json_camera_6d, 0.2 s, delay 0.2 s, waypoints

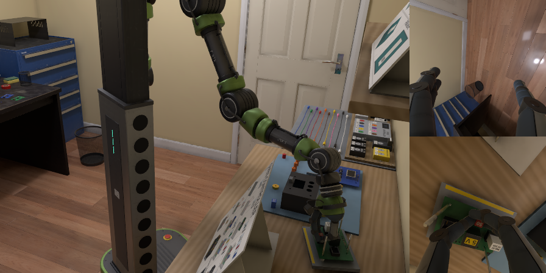R 342 297 1122, -12 88 47, -41 -47 78, 0, tips 0 -10 144, 12 -6 140, -12 12 145. L -441 -200 2232, 16 41 90, -28 89 -36, 126, tips 0 75 145, 12 -74 147, -12 -74 147. Base. Camera 1620, 3 -91 -41
{"right": {"position": [0.342, 0.297, 1.122], "rotation": [-0.905, 0.099, -0.414, -0.409, -0.472, 0.781], "gripper": 0.000, "thumb": [0.000, -0.010, 0.144], "index": [0.012, -0.006, 0.140], "middle": [-0.012, 0.012, 0.145]}, "left": {"position": [-0.441, -0.200, 2.232], "rotation": [0.946, 0.193, -0.259, -0.280, 0.890, -0.361], "gripper": 0.126, "thumb": [0.000, 0.075, 0.145], "index": [0.012, -0.074, 0.147], "middle": [-0.012, -0.074, 0.147]}, "base": [0.000, 0.000, 0.000]}

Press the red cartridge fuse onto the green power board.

{"right": {"position": [0.342, 0.297, 1.122], "rotation": [-0.905, 0.096, -0.414, -0.407, -0.476, 0.780], "gripper": 0.004, "thumb": [0.000, -0.014, 0.144], "index": [0.012, -0.001, 0.141], "middle": [-0.012, 0.016, 0.145]}, "left": {"position": [-0.439, -0.201, 2.231], "rotation": [0.946, 0.195, -0.260, -0.283, 0.888, -0.364], "gripper": 0.126, "thumb": [0.000, 0.075, 0.145], "index": [0.012, -0.074, 0.147], "middle": [-0.012, -0.074, 0.147]}, "base": [0.000, 0.000, 0.001]}
